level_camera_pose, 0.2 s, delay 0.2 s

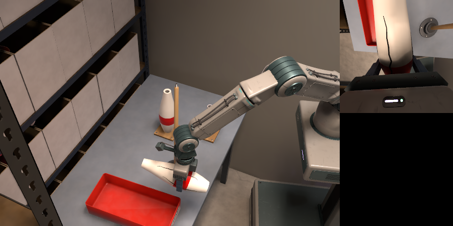R 38 1108 772, -3 100 1, 27 0 96, 78. Base. Camera 1325, 0 71 71, 100 1 0
R510777443497600501527500596078 B500500500

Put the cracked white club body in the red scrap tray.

R515797434521597493535499594068
